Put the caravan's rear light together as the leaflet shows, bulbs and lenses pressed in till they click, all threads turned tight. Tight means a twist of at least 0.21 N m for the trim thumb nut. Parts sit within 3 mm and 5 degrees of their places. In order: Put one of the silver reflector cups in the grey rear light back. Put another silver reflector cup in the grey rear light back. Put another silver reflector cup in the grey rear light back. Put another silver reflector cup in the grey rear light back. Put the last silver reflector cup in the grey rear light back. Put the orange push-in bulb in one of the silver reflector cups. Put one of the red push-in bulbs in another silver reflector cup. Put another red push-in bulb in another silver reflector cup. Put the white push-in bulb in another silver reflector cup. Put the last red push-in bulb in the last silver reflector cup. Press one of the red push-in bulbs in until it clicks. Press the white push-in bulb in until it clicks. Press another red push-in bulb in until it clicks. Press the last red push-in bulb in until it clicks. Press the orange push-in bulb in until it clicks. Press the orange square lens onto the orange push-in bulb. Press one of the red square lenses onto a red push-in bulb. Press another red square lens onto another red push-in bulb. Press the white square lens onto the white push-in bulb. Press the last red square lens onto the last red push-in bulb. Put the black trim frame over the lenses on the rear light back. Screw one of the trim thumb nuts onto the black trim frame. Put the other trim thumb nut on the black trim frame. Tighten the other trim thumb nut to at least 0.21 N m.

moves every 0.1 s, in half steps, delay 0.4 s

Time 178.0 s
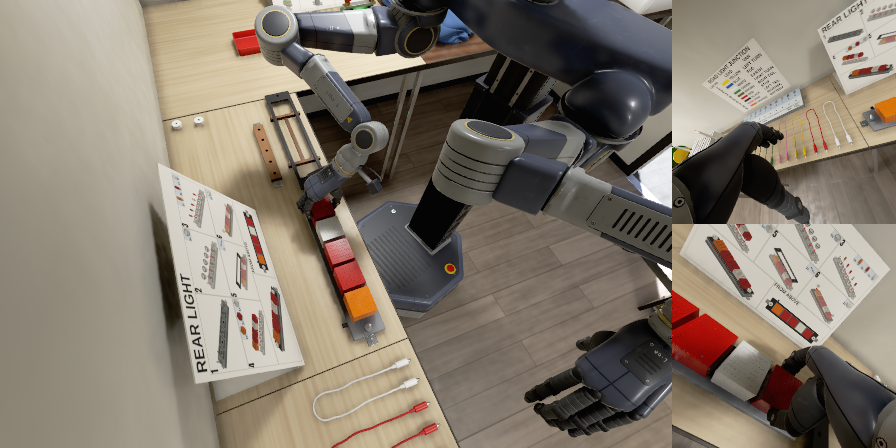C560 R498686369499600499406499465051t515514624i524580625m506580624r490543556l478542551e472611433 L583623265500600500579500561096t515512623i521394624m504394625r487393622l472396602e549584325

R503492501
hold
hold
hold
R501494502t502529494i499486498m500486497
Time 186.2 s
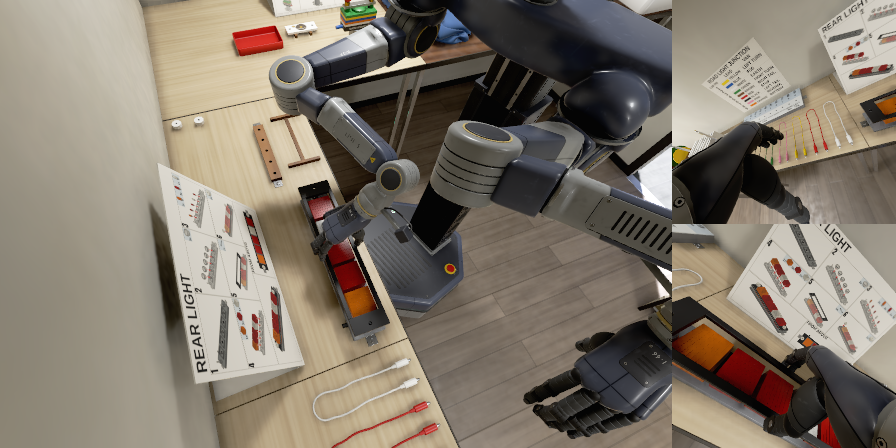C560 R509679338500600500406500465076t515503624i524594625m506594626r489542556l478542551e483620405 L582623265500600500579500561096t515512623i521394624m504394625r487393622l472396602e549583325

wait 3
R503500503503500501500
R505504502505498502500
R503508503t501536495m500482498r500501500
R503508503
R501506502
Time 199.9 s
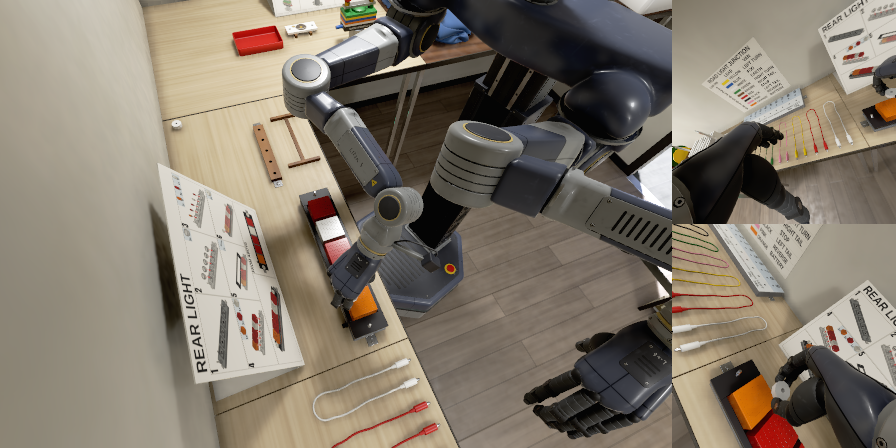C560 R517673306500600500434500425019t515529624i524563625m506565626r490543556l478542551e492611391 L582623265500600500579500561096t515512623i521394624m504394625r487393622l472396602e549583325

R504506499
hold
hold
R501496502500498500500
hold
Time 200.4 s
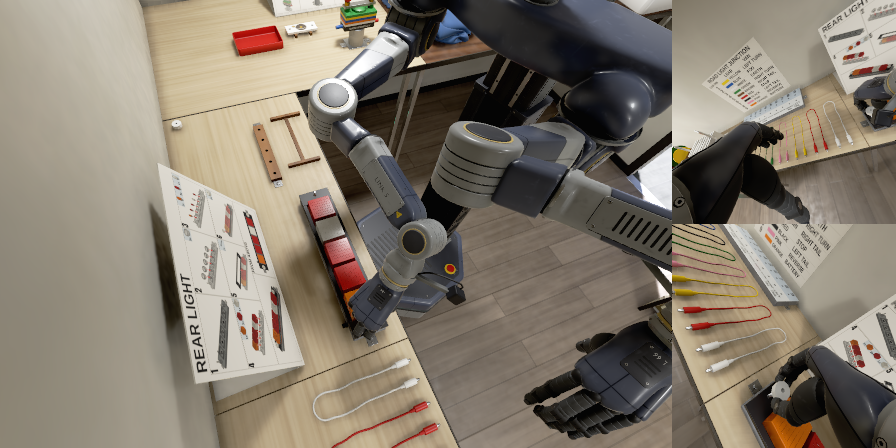C560 R526679294499600500434500425019t515529624i524563625m506565626r490543556l478542551e503615382 L583623265500600500579500561096t515512623i521394624m504394625r487393622l472396602e549583325

R499498503
hold
hold
hold
R500498504
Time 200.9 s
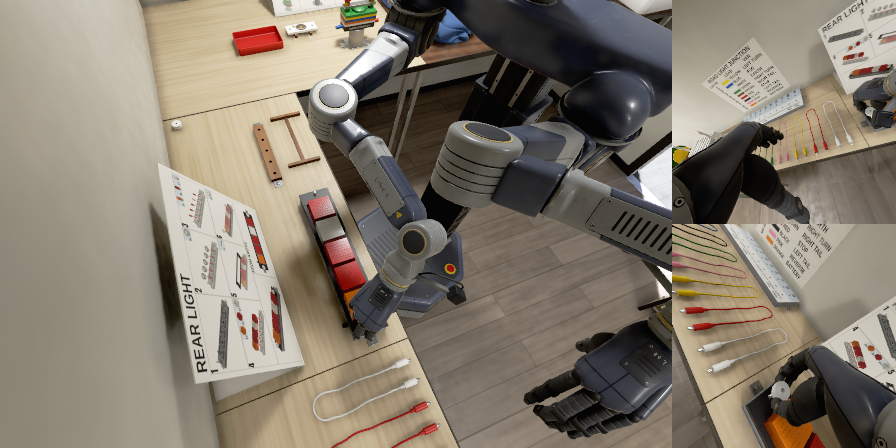C560 R526679294500600500435500424019t515529624i524563625m506565626r490543556l478542551e503615382 L582623265500600500579500561096t515512623i521394624m504394625r487393622l472396602e549583325

R500500506t500518495
hold
R500498504
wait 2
R501506502
R501512502
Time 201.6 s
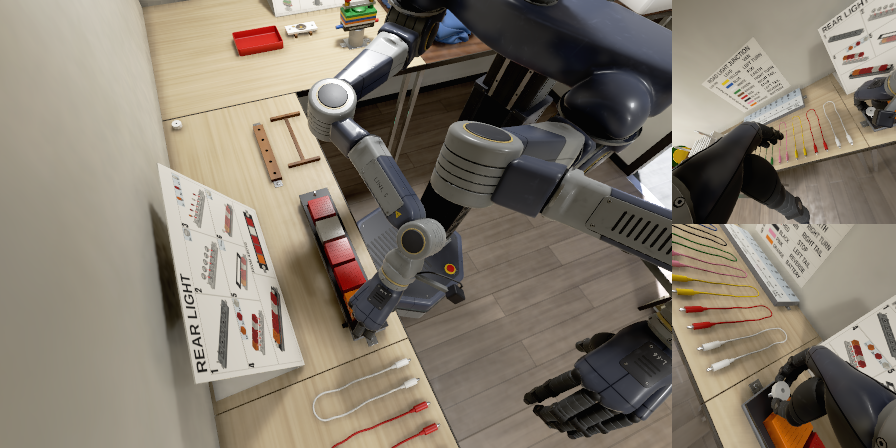C560 R526679295500600500435500424019t514529624i524562625m506565626r490543556l478542551e503615382 L582623265500600500579500561096t515512623i521394624m504394625r487393622l472396602e549583325

R501514502
R501512502
hold
R501506504
hold
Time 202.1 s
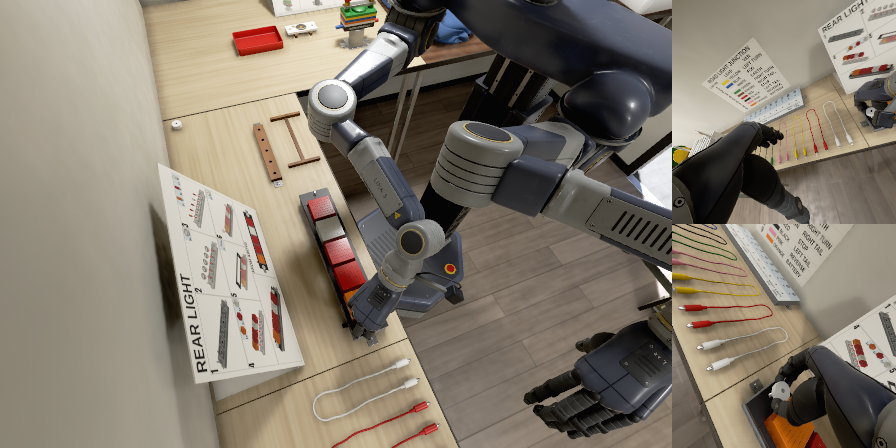C560 R526680295500600500435500424019t514529624i524562625m506565626r490543556l478542551e503616382 L582623265500600500579500561096t515512623i521394624m504394625r487393622l472396602e549583325

hold
R501496504
R501488504
R501488502t503518494
hold
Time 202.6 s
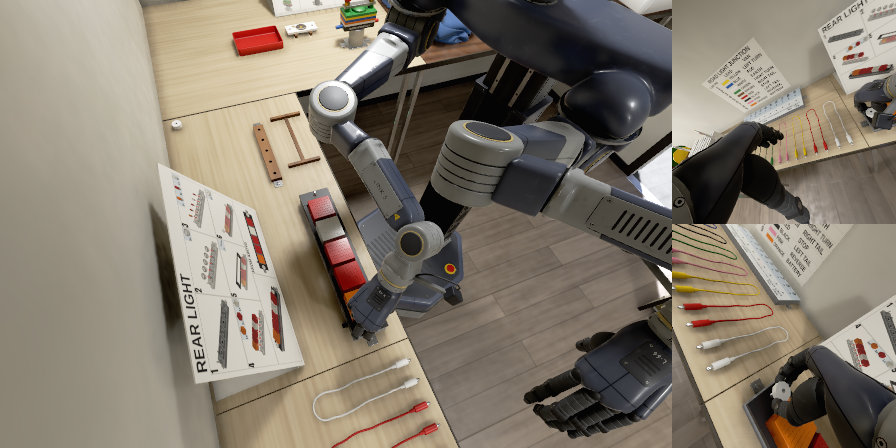C560 R526681294499600500435499424019t514529624i524562625m506564625r490543556l478542551e503616382 L582623265500600500579500561096t515512623i521394624m504394625r487393622l472396602e549583325

R501494504
hold
hold
hold
R501510502
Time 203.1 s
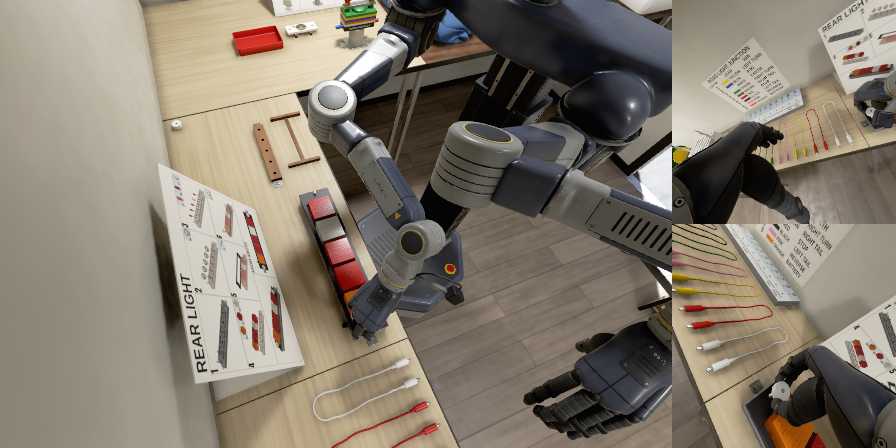C560 R526680294500600500435500424019t515529624i524562625m506564625r490543556l478542551e503616382 L582623265500600500579500561096t515512623i521394624m504394625r487393622l472396602e549583325

R501518504e505504496
R501514504
hold
hold
hold
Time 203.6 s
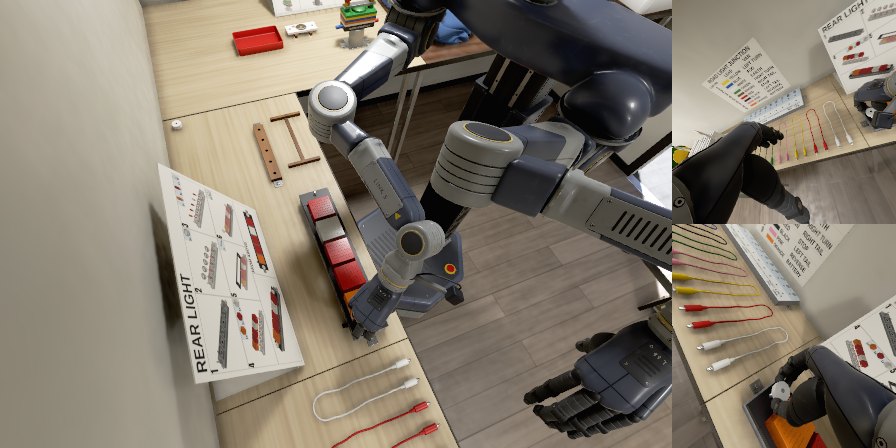C560 R526681294500600500435500424019t515529624i524562625m506564625r490543556l478542551e503616382 L582623265500600500579500561096t515512623i521394624m504394625r487393622l472396602e549583325

R501506504
R501514504500502500500
R499512503500508500500
R499504503500516500500
R500500504500522500500
R500500504500522500500
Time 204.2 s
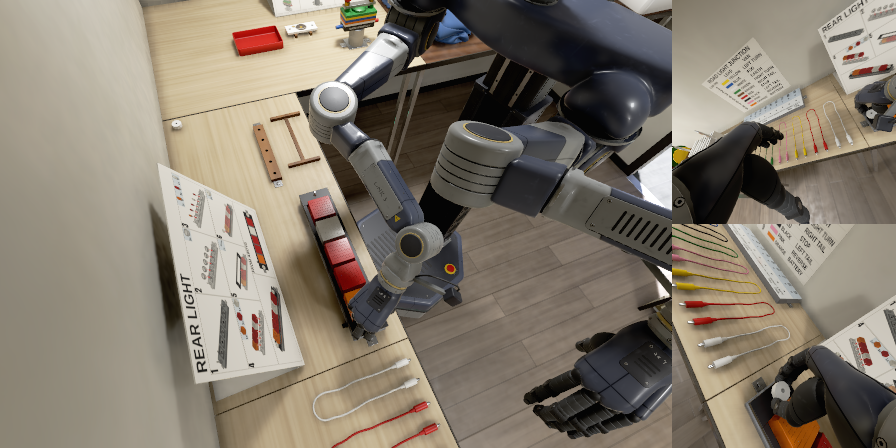C560 R526683295500600500435500424019t515529624i524562625m506564625r490543556l478542551e503616382 L582623265500600500579500561096t515512623i521394624m504394625r487393622l472396602e549583325

R500502504500522500500
R501500504500522500500
R501500504500522500500
R501502504500520500500t500513497i499493498m500493498
R500500504500512500500t500505499i500498499m500497499
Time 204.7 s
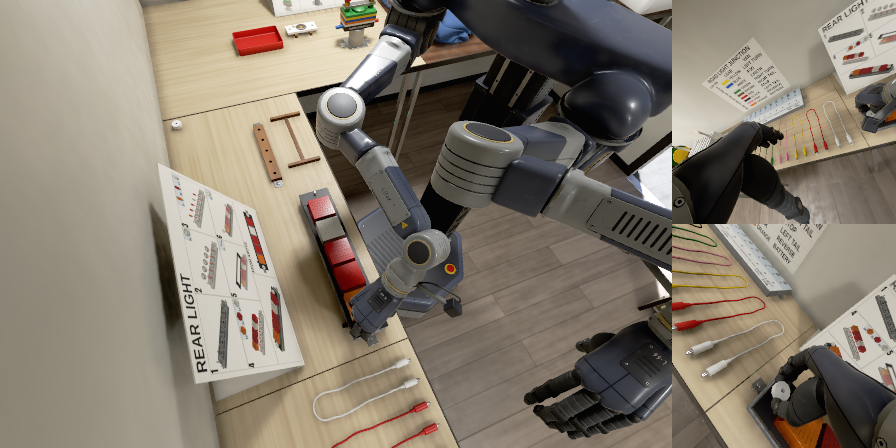C560 R526684294500600500425500434019t515529624i524562625m506564625r490543556l478542551e507618379 L583623265500600500579500561096t515512623i521394624m504394625r487393622l472396602e549583325

Rt500499500i500501500m500501500
Rt500498500i500502500m500502500
Rt500497500i500503500m500503500
Rt500497500i500504500m500503500
hold
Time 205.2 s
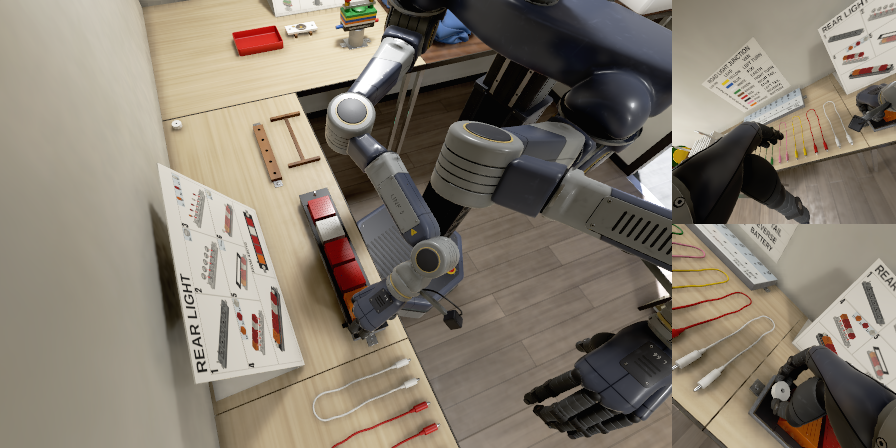C560 R526684294500600500414500448020t515528624i524562625m506565626r490543556l478542551e511619377 L582623265500600500579500561096t515512623i521394624m504394625r487393622l472396602e549583325

R501498502i499503500r500499501l500499501
R501498504r500499502l500500503
R504496516r500498506l500499504e489492506
R501496527r500499504l501497504
R486496514i500499500l501498503
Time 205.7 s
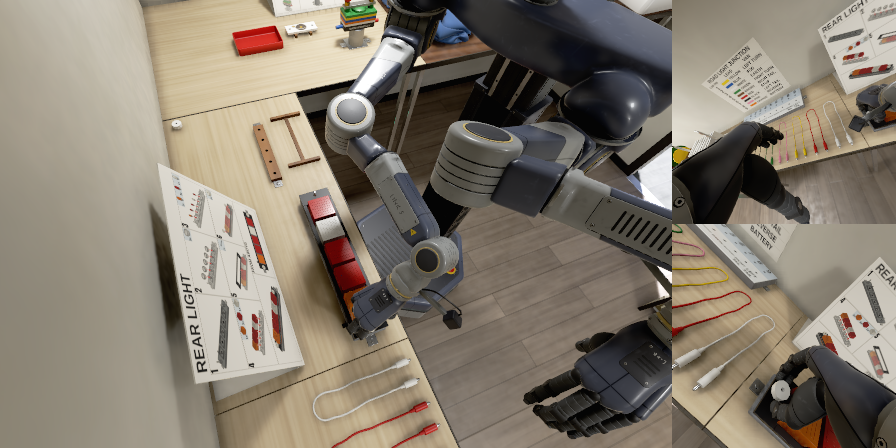C560 R526685295500600500414500449029t515524624i524568625m506569626r490543556l478542551e511619377 L582623265500600500579500561096t515512623i521394624m504394625r487393622l472396602e549583325

R477498489r500500502l501499503
R494498466i500498500
R523498458r500500502
R536498476t504504500r500500502l500500501
R533498509t504506500r500500502
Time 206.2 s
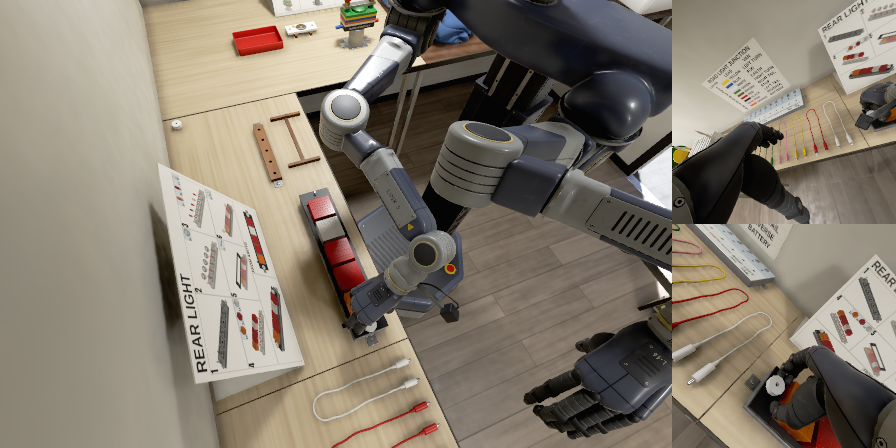C560 R525684297500600500414500449031t515524624i524571626m506569626r490541561l478539556e509618378 L582623265500600500579500561096t515512623i521394624m504394625r487393622l472396602e549583325

R508498540t501502500r500500502e474494510
R478498551l501500501e450492525
R464500530m499494498e463496520
R467500497m499495498
R493498469m500499500r500499500
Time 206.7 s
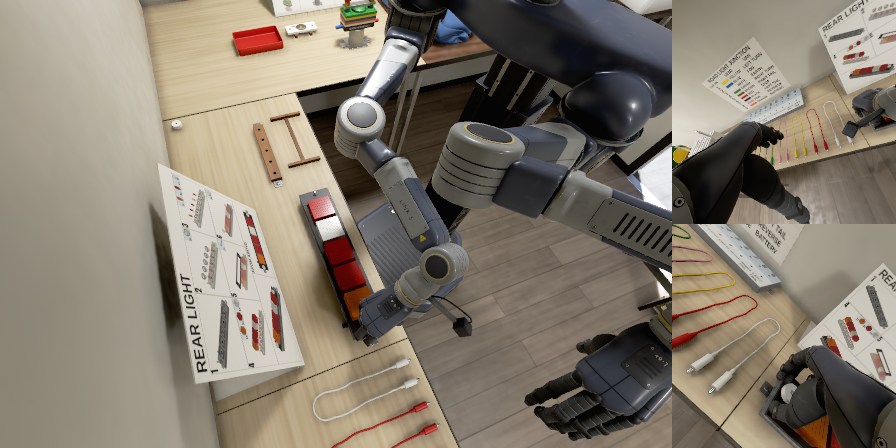C560 R530684292500600500414500448031t515525625i524569626m507573627r490541565l478539559e516619375 L583623264500600500579500561096t515512623i521394624m504394625r487393622l472396602e549583325

R522498456
R536498476
R533498509t503505499
R508500540
R478500551e450492525
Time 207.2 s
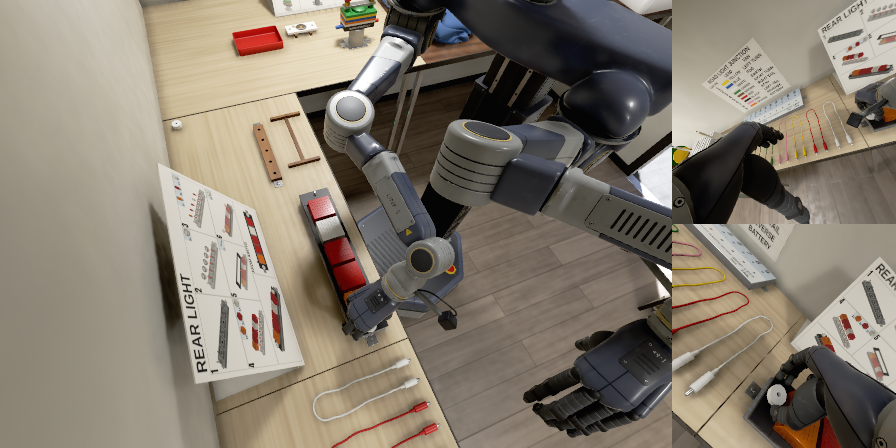C560 R524684294500600500414500449033t512521625i524569626m506568625r490541566l479539559e511618377 L582623265500600500579500561096t515512623i521394624m504394625r487393622l472396602e549583325

R464500530t500499500m499495498e463492520
R468500499m499496498
R493498469
R522498456m500500501
R536498476t503504500m500501501
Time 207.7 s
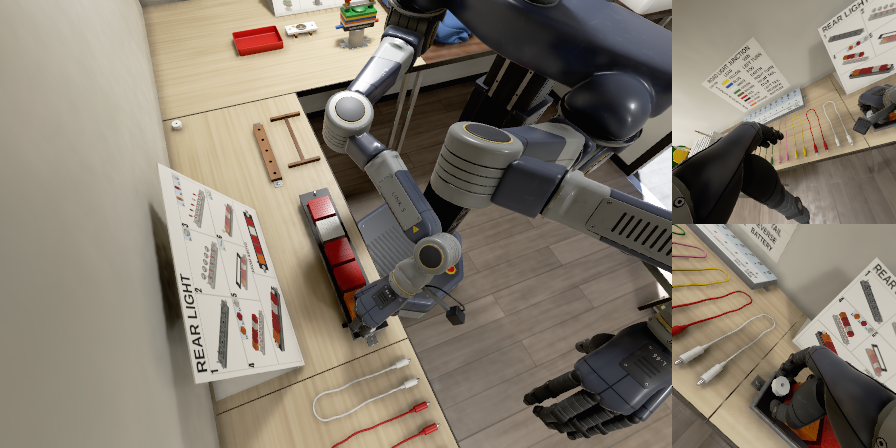C560 R526684297500600500414499448031t515525624i524572626m507571626r490540566l479539559e510618377 L582623265500600500579500561096t515512623i521394624m504394625r487393622l472396602e549583325

R531498510t503506500
R506498540t501502500r500500501
R478500551e453496522
R466500530t499499500m500494498
R467500497m500496499
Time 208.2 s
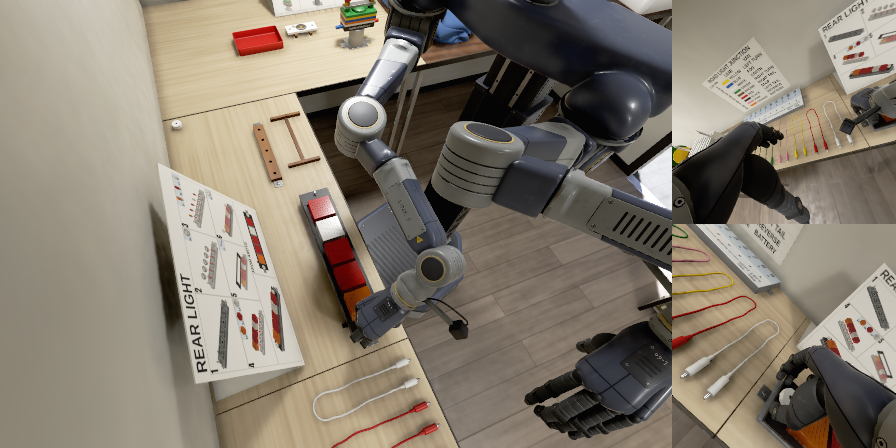C560 R529684291500600500414500449030t515524624i524569626m506569626r490540566l479539559e516618374 L583623264500600500579500561096t515512623i521394624m504394625r487393622l472396602e549583325

R493498469m500499500
R523498458
R536498476t503504500
R534500505t504506500
R521500516t501502500
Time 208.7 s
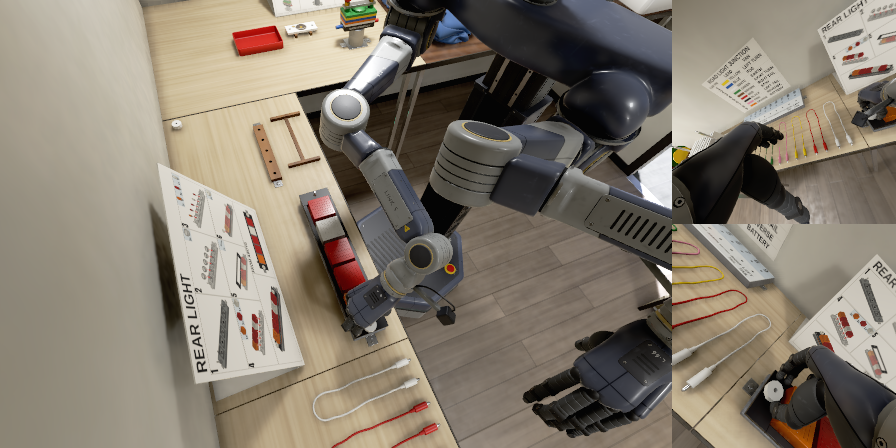C560 R523684295500600500414500449032t514522625i524569626m506569625r490540566l479539560e509618378 L582623265500600500579500561096t515512623i521394624m504394625r487393622l472396602e549583325

hold
R502498506t500499500
hold
R499498509m499496499
R488500530e473494512
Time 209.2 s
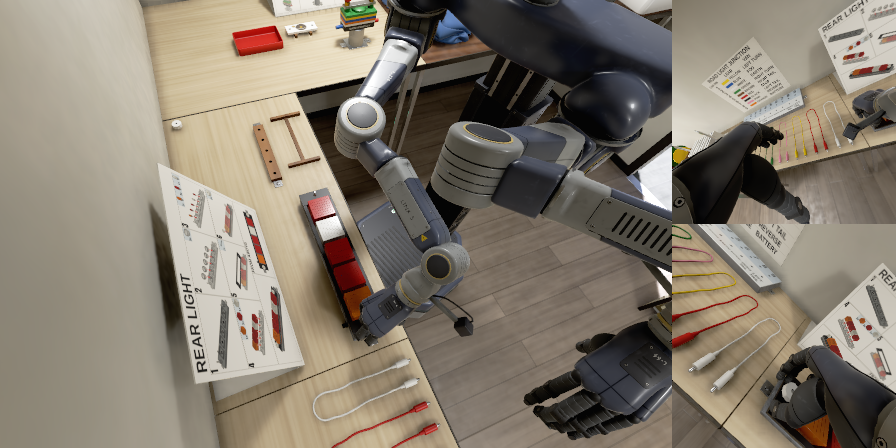C560 R530684292500600500414500448030t515525625i524569626m507572626r490540566l479539560e516619375 L582623265500600500579500561096t515512623i521394624m504394625r487393622l472396602e549583325

R472500546m499494498e451492524
R464500530
R467498497m500493498
R492498467m500501500
R522498456
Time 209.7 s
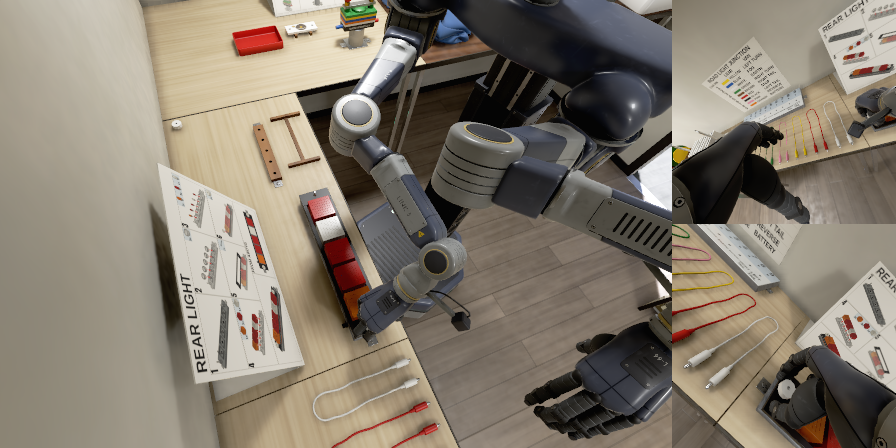C560 R528684295499600500414499448032t515524625i524570626m507574627r490540566l479539560e513618376 L583623264500600500579500561096t515512623i521394624m504394625r487393622l472396602e549583325

R536498476m500503501
R534498511t503506499
R506500540t501502500e471494513
R478500551
R465500532m499494499
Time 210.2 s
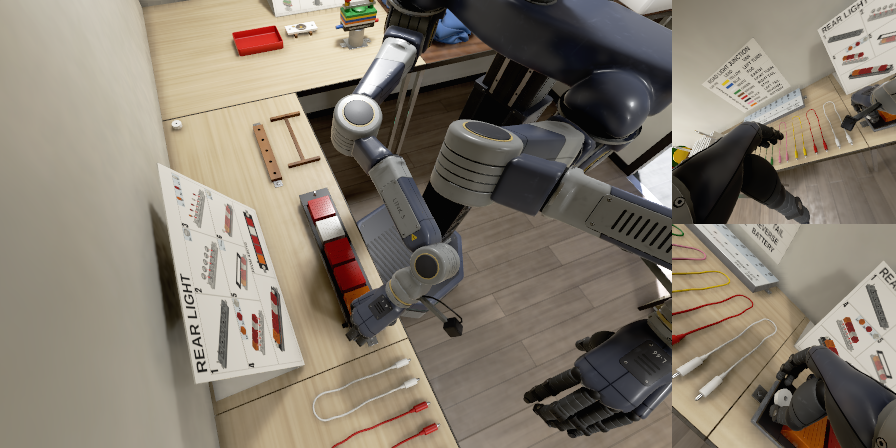C560 R527684290500600500414500448032t514522625i524569626m506568625r490540566l479539560e515618375 L583623265500600500579500561096t515512623i521394624m504394625r487393622l472396602e549583325

R467500497
R492498467m500499500
R522498456
R536498476
R533498509t503505499
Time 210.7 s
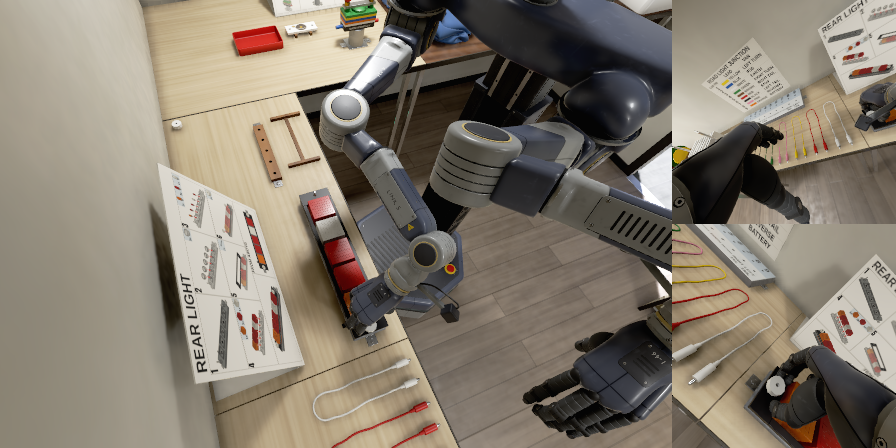C560 R524684297500600500414500449030t515525625i524570626m506569625r490540566l479539560e509618378 L582623265500600500579500561096t515512623i521394624m504394625r487393622l472396602e548583325

R506500540t500501500e471492513
R478498551
R465500532
R467500497m500496498
R494498466m500499499
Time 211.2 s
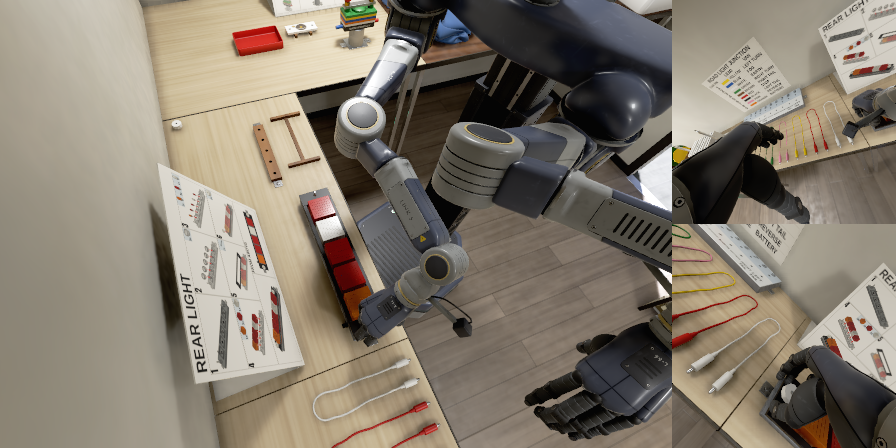C560 R529684291500600500414500449030t515524625i524569626m506570626r490540566l479539560e516619375 L583623264500600500579500561096t515512623i521394624m504394625r487393622l472396602e549583325

R522498456
R534498477t503504499m500501501
R531498510t503506499
R508500540t501502499e473494512
R480498550
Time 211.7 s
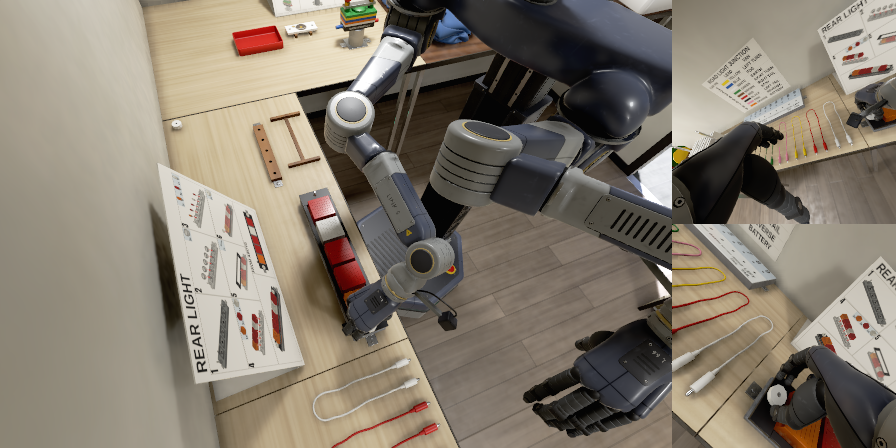C560 R525684293500600500414500448034t512520625i524569626m506568625r490540566l479539560e511618377 L582623265500600500579500561096t515512623i521394624m504394625r487393622l472396602e549583325

R465500532t500499500m499495498
R467500497m499496498
R494498466
R522498456m500500501
R535498479
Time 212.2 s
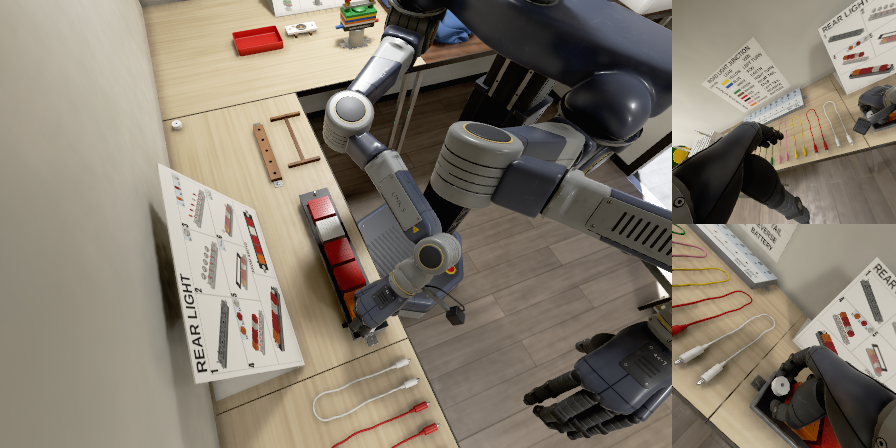C560 R527684296500600499414499448031t515525624i524572626m507573626r490540566l479539560e510617377 L582623264500600500579500561096t515512623i521394624m504394625r487393622l472396602e549583325

R532498512t503506500
R508500540t501502500e473494512
R480500550m500499499e451492524
R464500530t500499500m500494498
R467500497m500495498
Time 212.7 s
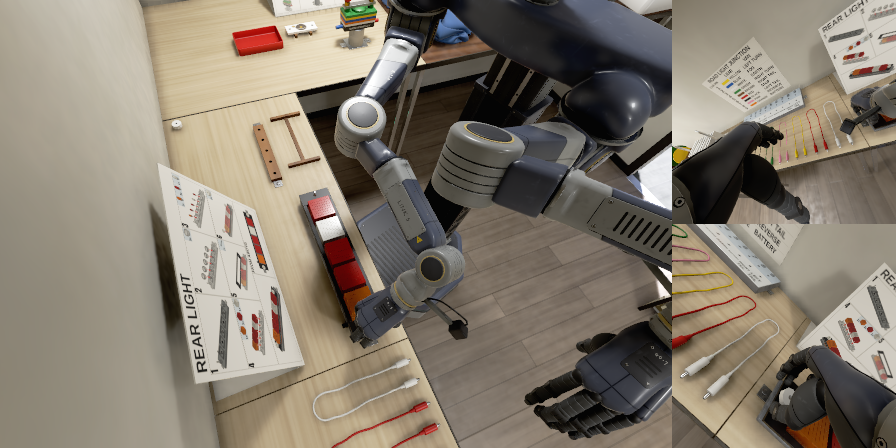C560 R529685291500600500414500448030t515524624i524569626m506569626r490540566l479539560e516619375 L583623264500600500579500561096t515512623i521394624m504394625r487393622l472396602e549583325

R493498469m500499500
R523498458
R536498476t502504500
R533498509t503506499m500501500
R506500540t501502500e471494513
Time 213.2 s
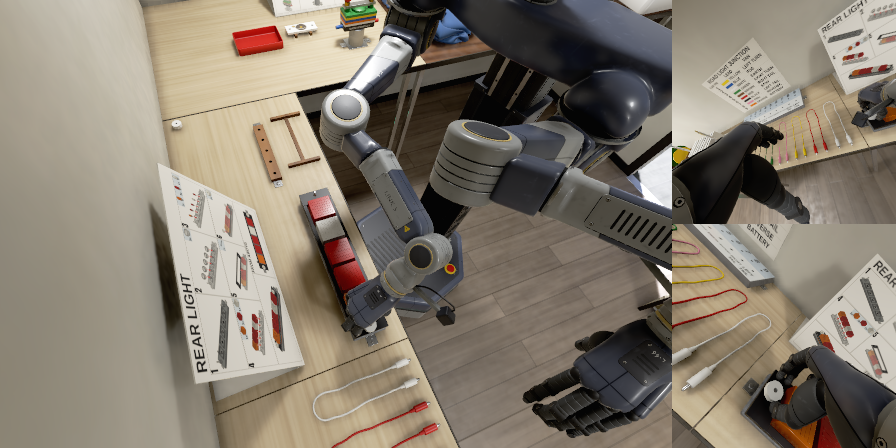C560 R523685295500600500414500449032t514522625i524569626m506568625r490540566l479539560e509618378 L582623265500600500579500561096t515512623i521394624m504394625r487393622l472396602e549583325

R478500551
R464500530t500499500m499494499
R467498497
R493498469m500499500
R522500456
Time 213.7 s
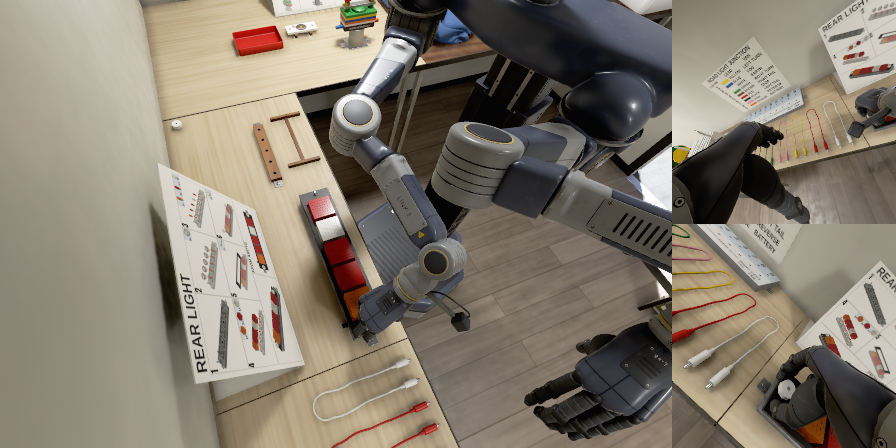C560 R528685295499600500414499448032t515525624i524569626m507574626r490540566l479539560e514618376 L583623264500600500579500561096t515512623i521394624m504394625r487393622l472396602e549583325

R536498476t502504500
R534498507t503506500
R521498516t501502500
hold
hold
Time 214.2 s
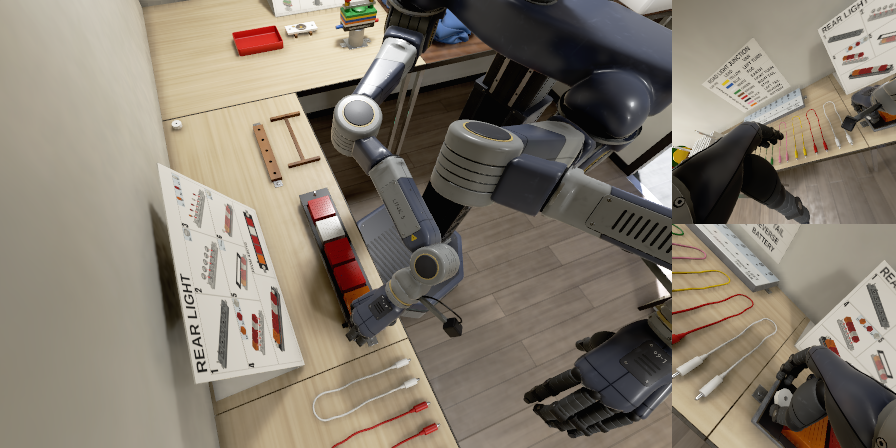C560 R527685291500600500414500449032t514522624i524569626m506569625r490540566l479539560e515619375 L583623265500600500579500561096t515512623i521394624m504394625r487393622l472396602e549583325

hold
R489500528m499496499e473490512
R473500548
R460500532m499492498
R466498500m499493498
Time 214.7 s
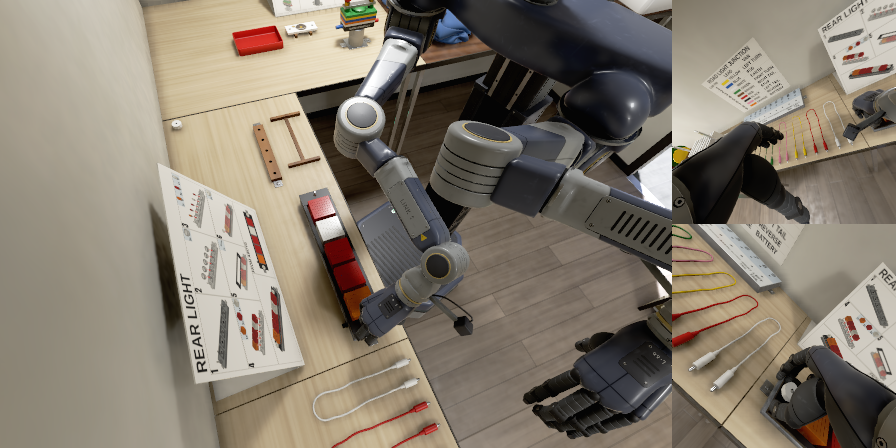C560 R530685292500600500414500448030t515525624i524569626m507572626r490540566l479539560e516619375 L582623265500600500579500561096t515512623i521394624m504394625r487393622l472396602e548583325

R493498469m500499500
R522498456m500502501
R536498476
R533498509t503505499
R508500540t500501500e473496512
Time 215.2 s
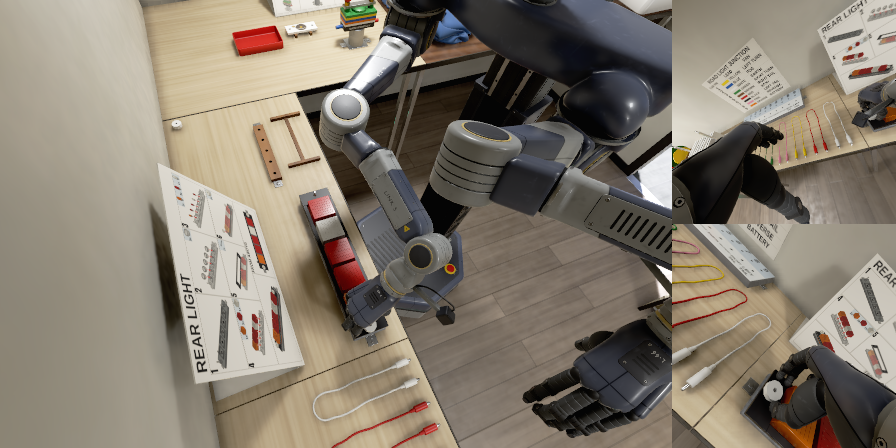C560 R523685296500600500414500449030t514522625i524569626m506566625r490540566l479539560e509618378 L582623265500600500579500561096t515512623i521394624m504394625r487393622l472396602e549583325

R478500551m500499499e453494522
R464500530
R467500497m500496498
R495498468m500499500
R523498458
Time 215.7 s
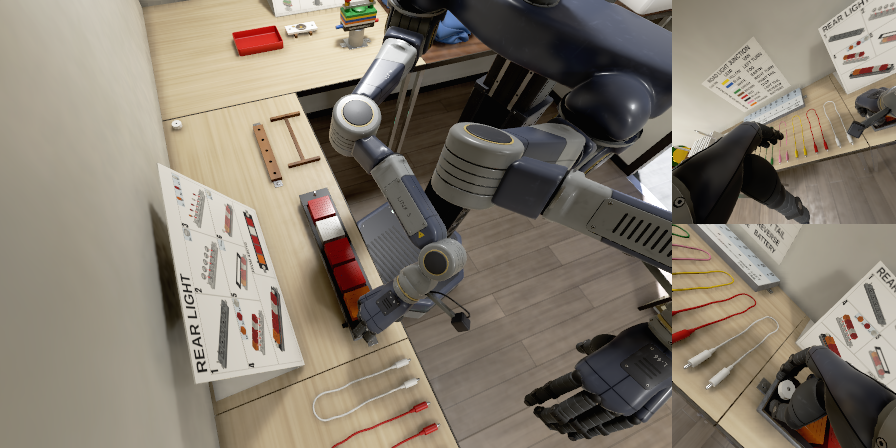C560 R529684293499600500414499448031t516525624i524569626m507574627r490540566l479539560e514618376 L583623264500600500579500561096t515512623i521394624m504394625r487393622l472396602e549584325

R534498477
R531498510t503505499
R508498540t501501500e473494512
R480500550e451492524
R465502532
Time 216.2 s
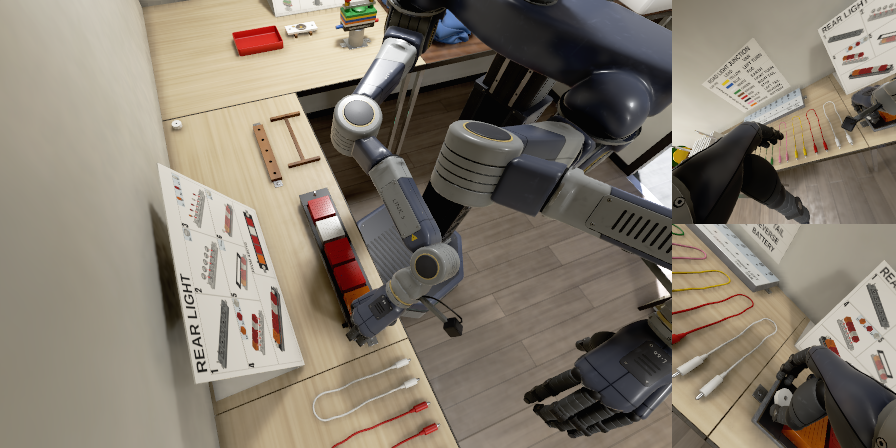C560 R527685291500600500414500448032t514522625i524569626m506569625r490540566l479539560e515618375 L583623265500600500579500561096t515512623i521394624m504394625r487393622l472396602e549583325

R468500499m500496499
R493498469m500499500
R522498456
R536498476t503504499m500501500
R533498509t503505499
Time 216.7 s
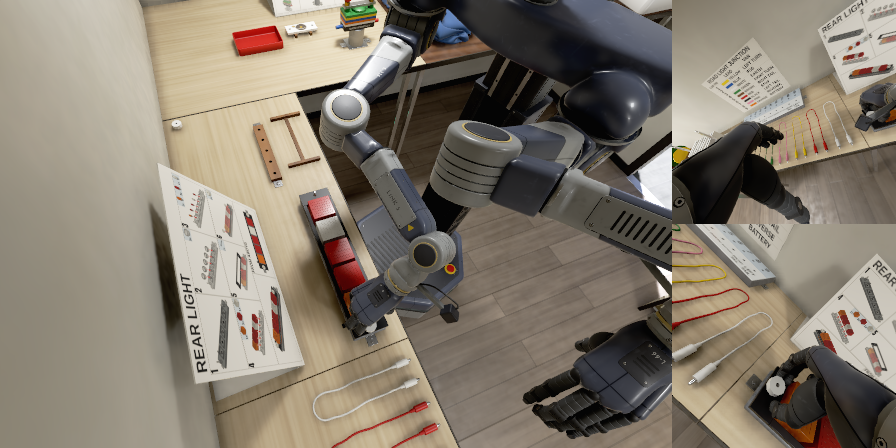C560 R524685297500600500414500449030t515524625i524570626m506569625r490540566l479539560e509618378 L582623265500600500579500561096t515512623i521394624m504394625r487393622l472396602e548583325

R508498540e474494510
R478498551m500499500
R462500531t499499501m499494499
R467500497t499499500m499495499
R495498468m500499499
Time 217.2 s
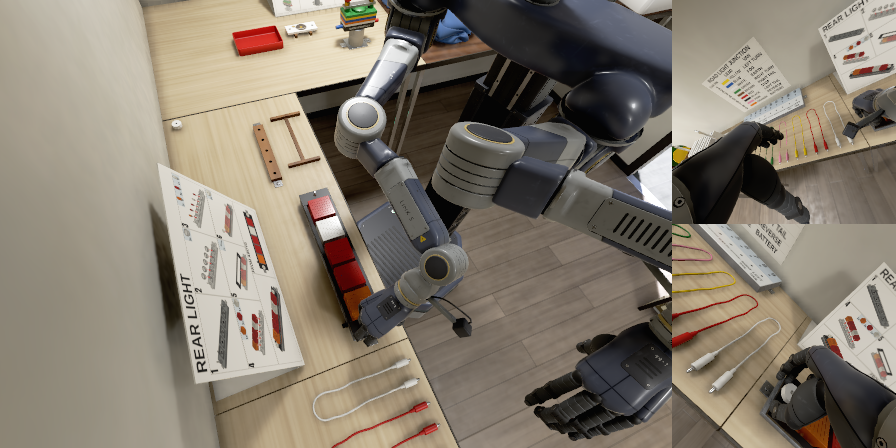C560 R530685292500600500414500448031t515525624i524569626m507573626r490540566l479539560e516619375 L583623264500600500579500561096t515512623i521394624m504394625r487393622l472396602e549583325

R523498458
R534498477t503504500m500501500
R531500510t504505500
R508500540t501502500e473494512
R478498551e450492525
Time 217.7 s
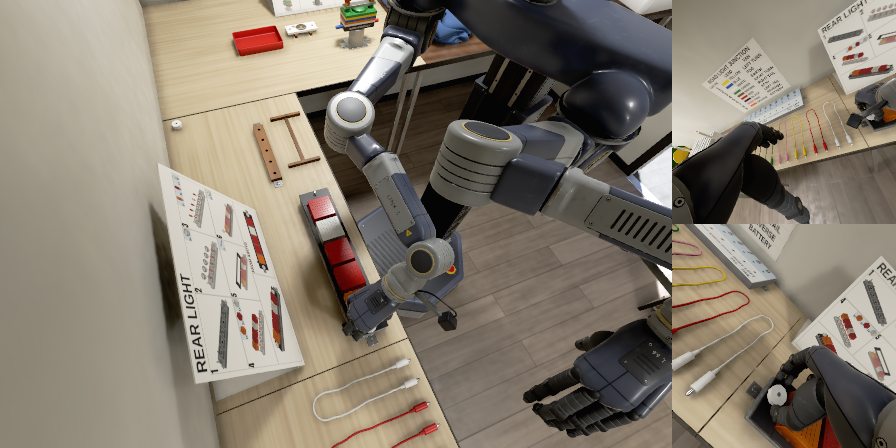C560 R525685293500600500414500448034t512520625i524569626m506569625r490540566l479539560e511618377 L582623265500600500579500561096t515512623i521394624m504394625r487393622l472396602e549583325

R464500530t499500500m499494499e466498517
R467500497m500495499e493500505
R493498469m500499500
R523498458
R536498476t504504499
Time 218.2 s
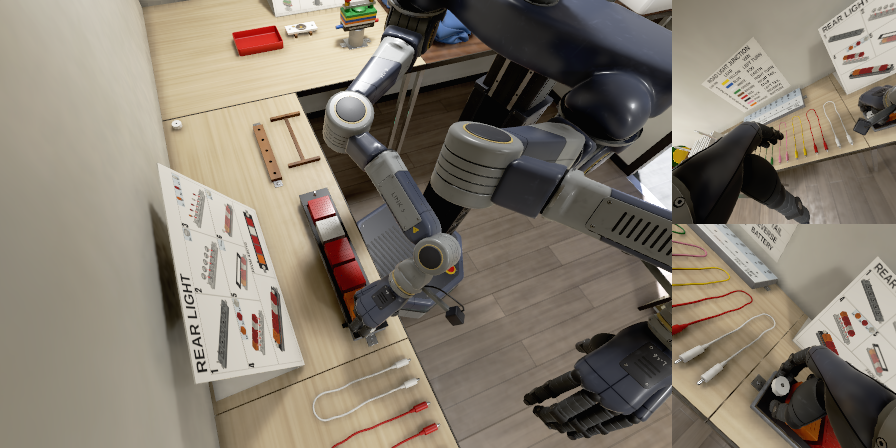C560 R526685297500600500414499448031t515525624i525572626m506571625r490540566l479539560e510618377 L582623265500600500579500561096t515512623i521394624m504394625r487393622l472396602e549583325

R531498510t504505499
R506500540t501501500
R478500551
R466500530e466494517
R468500499m500496499
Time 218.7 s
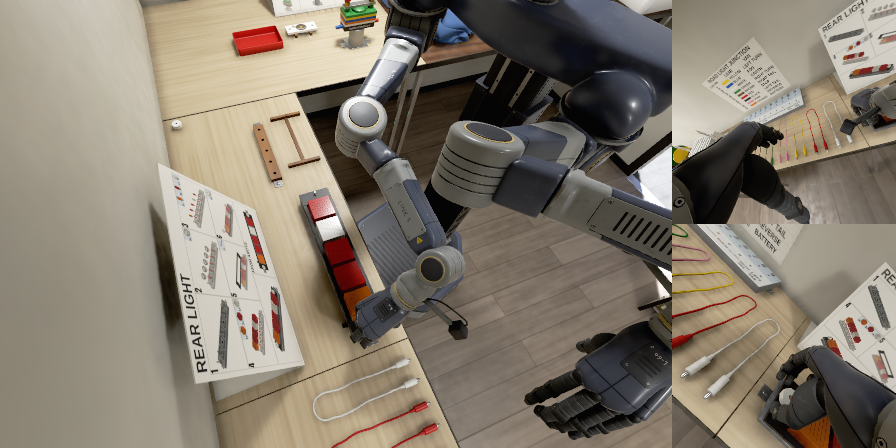C560 R528685290500600500414500449030t514523624i524569626m506569625r490540566l479539560e516618374 L583623264500600500579500561096t515512623i521394624m504394625r487393622l472396602e549583325

R493498469m500499500
R522498456
R536498476
R534498507t503505500
R521498516t501502500
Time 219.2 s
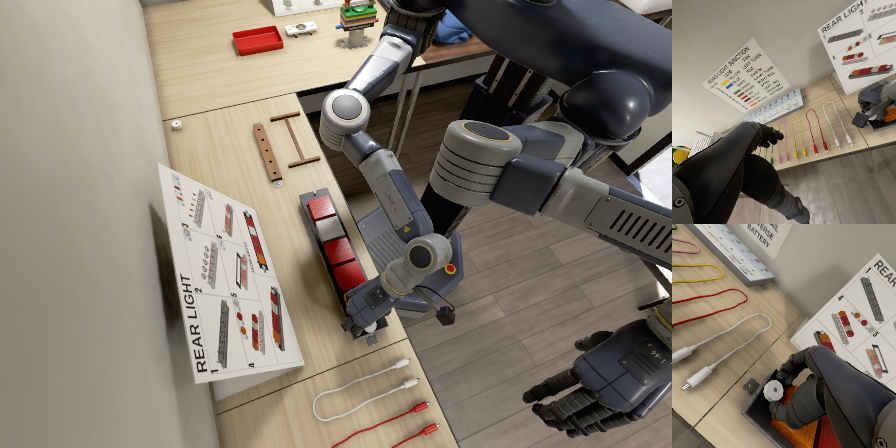C560 R523685296500600500414500449030t515524624i524569626m506569625r490540566l479539560e509618378 L582623265500600500579500561096t515512623i521394624m504394625r487393622l472396602e549583325

hold
Rt500499500
hold
R501500508m499496499
R487500528m499495498
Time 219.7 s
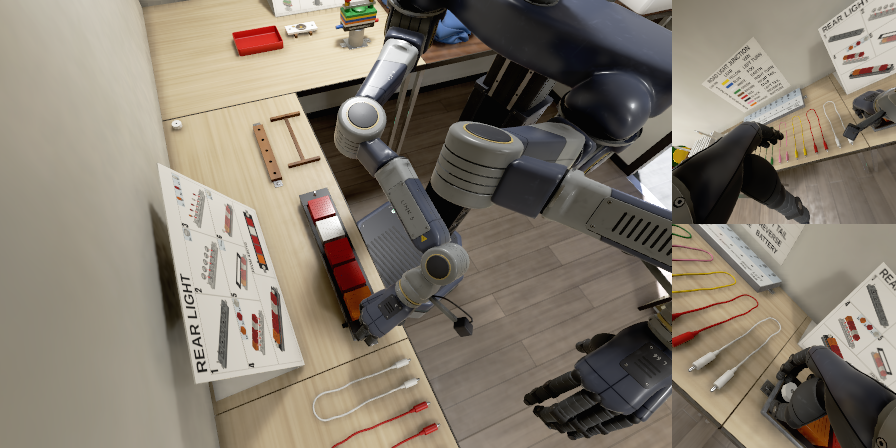C560 R530685292500600500414500448030t515525625i524569626m507572626r490540566l479539560e516618374 L582623265500600500579500561096t515512623i521394624m504394625r487393622l472396602e549583325

R472500546e451496524
R464500530m499492498e466494517
R466500500m500492498e494498502
R492498471i499498499m500499500
R521498458m500502501
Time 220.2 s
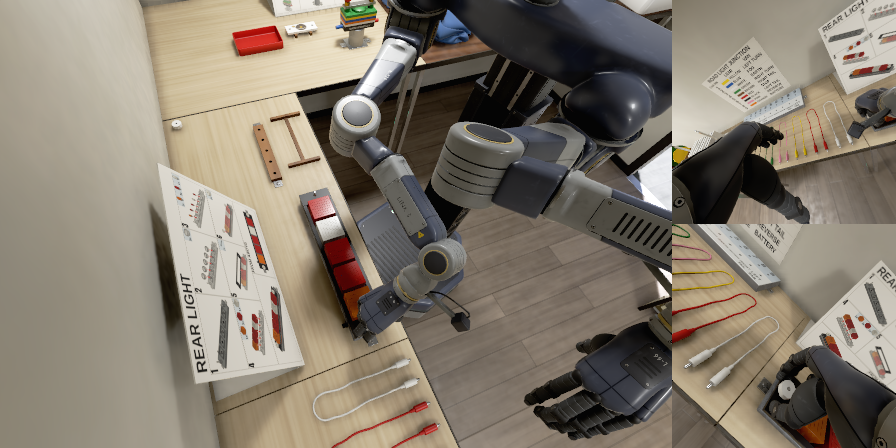C560 R529685293500600499414499448032t515524625i524569626m507574627r490540566l479539560e514618376 L583623264500600500579500561096t515512623i521394624m504394625r487393622l472396602e549583325

R536498476t504504500m500503501
R532500507t504506499
R508498538t501502499
R480498550e451496524
R461500533t499499500e464492518
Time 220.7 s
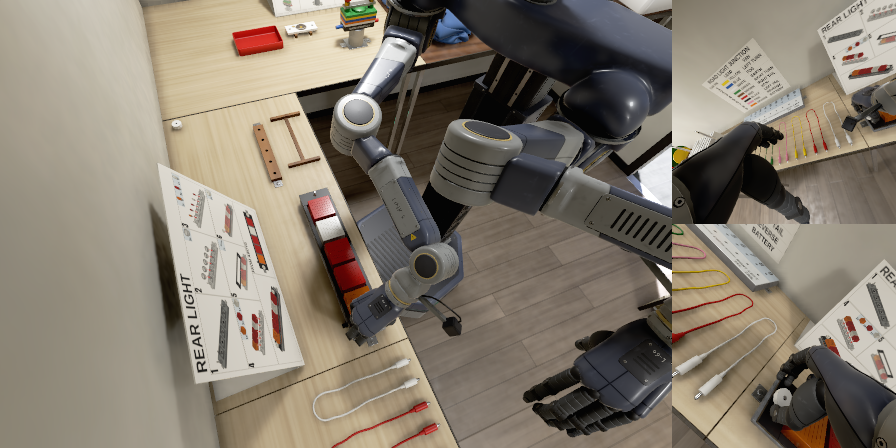C560 R526685291500600500414500448031t514522625i524569625m506568625r490540566l479539560e514618375 L582623265500600500579500561096t515512623i521394624m504394625r487393622l472396602e549583325

R466498500m500495498
R493498469m500499499
R522498456
R538498475t505504500
R534498507t507506500
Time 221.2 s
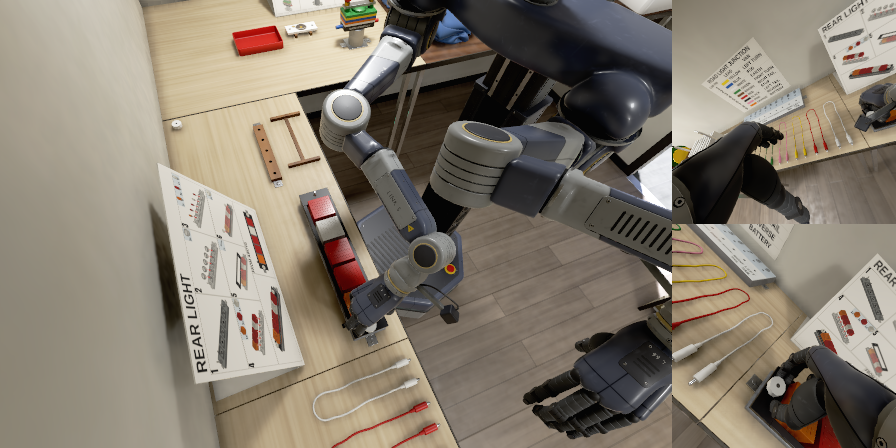C560 R524685297500600500414500448030t515525624i524570625m506570625r490540566l479539560e509617378 L582623265500600500579500561096t515512623i521394624m504394625r487393622l472396602e549583325

R508500538t502502500
R478498551e450494525
R461500533m499495499
R468498499t499499500m499495499
R495498468m500499500
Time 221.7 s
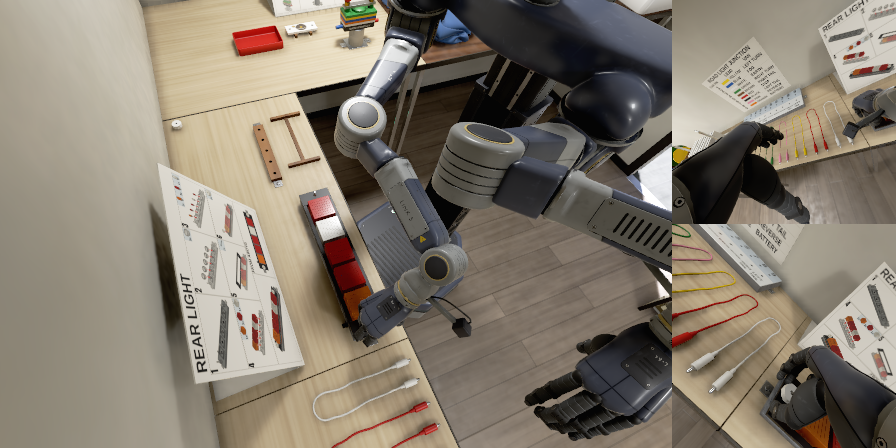C560 R530685292500600500414500448031t516525624i524569625m507572625r490540566l479539560e516618374 L583623264500600500579500561096t515512623i521394624m504394625r487393622l472396602e549583325

R522500456
R538500475t505504500
R533500509t506506500
R508498538t502502500e473494512
R478496551t500501500e451490522
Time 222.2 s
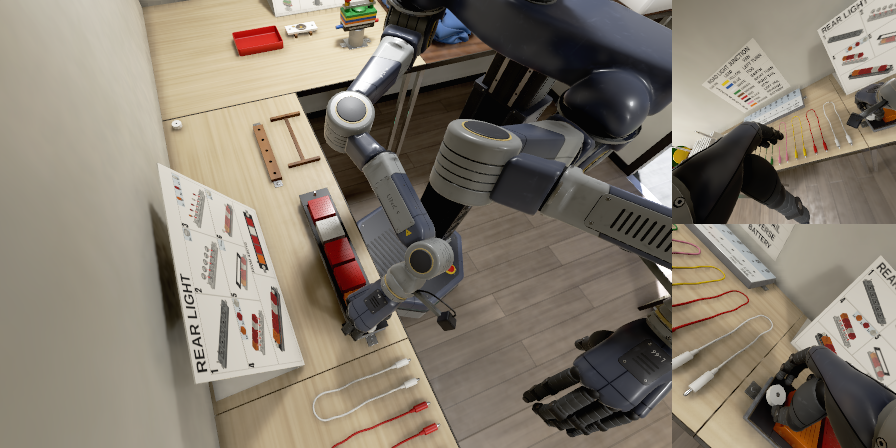C560 R523685294500600500414500449033t511521624i524569625m506569625r490540566l479539560e511618377 L582623265500600500579500561096t515512623i521394624m504394625r487393622l472396602e549583325

R461500533t499499500
R466500500m499495499
R493498469
R524498455m500500501
R538498475t504504500m500501500
